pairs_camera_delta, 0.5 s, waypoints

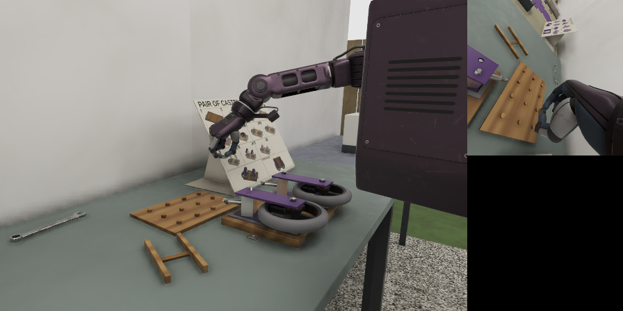R -30 6 831, -14 91 39, -83 11 -54, 3, tips 15 27 91, 16 48 92, 5 37 55, -8 35 49, -19 34 45. Base. Camera 307, 1 -98 -21

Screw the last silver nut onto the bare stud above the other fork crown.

position x=+30 y=+9 z=-39 rotation rx=+0.4 ry=-32.6 rz=-7.4 grip=-3 thumb thumb_x=+1 thumb_y=+5 thumb_z=-2 index index_x=+1 index_y=-5 index_z=-3 middle middle_x=+0 middle_y=+0 middle_z=-1 ring ring_x=+0 ring_y=+0 ring_z=+0 little little_x=+0 little_y=+0 little_z=+0 | base forward=+0 left=+0 turn_left=+0.0
